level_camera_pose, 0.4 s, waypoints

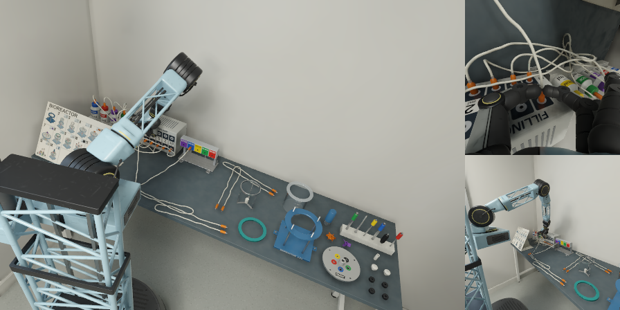R -335 1090 1467, -38 89 26, -83 -45 33, 2, tips 0 -14 158, 30 117 163, 0 11 161, -30 114 165. Base. Camera 2015, 11 62 78, 98 -17 0
R416772617462589526417455533002t500500500i500500500m500500500r500500500 B500500500

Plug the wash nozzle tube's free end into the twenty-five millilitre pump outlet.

R416772616461589525417454533016t500494499i500507494m500509499r500510492
